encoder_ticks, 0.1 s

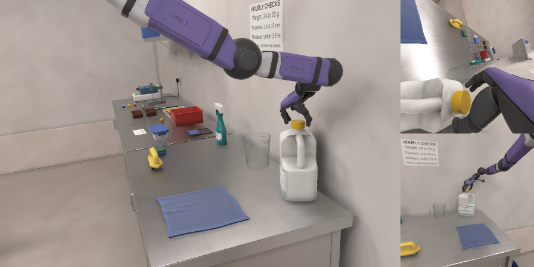R joints 2 49 36 -79 -45 -46, 596 192 271, 41 17 -89, -38 93 0, 67, tips 15 7 122, 23 89 122, 6 89 123, -9 31 78, -18 32 70. Torso joints 594. Base. Camera -23 -741 579, 26 92 -29, 95 -30 -8
2071,2602,2463,1152,1539,1521,67,15,7,122,23,89,122,6,89,123,-9,31,78,-18,32,70,594,0,0,2048

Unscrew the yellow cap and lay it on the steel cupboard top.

2072,2639,2376,1162,1544,1450,68,15,6,122,23,89,122,6,88,123,-9,31,78,-17,32,70,594,0,0,2048
